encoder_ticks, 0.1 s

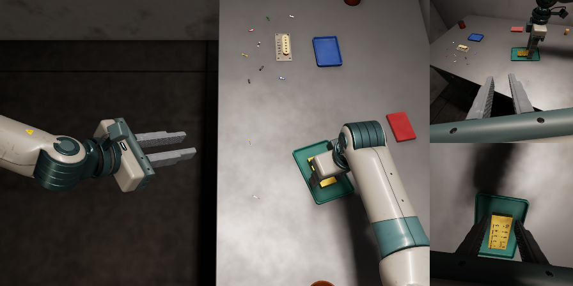R joints 50 101 -58 101 98 -74 -13, 409 -683 21, 14 4 -99, -23 97 0, 54. L joints 123 -9 -97 110 58 -42 82, 424 -358 236, 33 -74 -59, -91 -41 -1, 30. Torso joints 610. Camera 7 -387 1050, 45 -4 -89, -11 -99 -2
2618,3202,1390,3198,3159,1210,1905,54,3445,1949,939,3303,2711,1565,2983,30,610

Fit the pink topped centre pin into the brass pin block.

2630,3213,1421,3199,3172,1169,1901,54,3445,1950,939,3304,2711,1565,2983,50,610
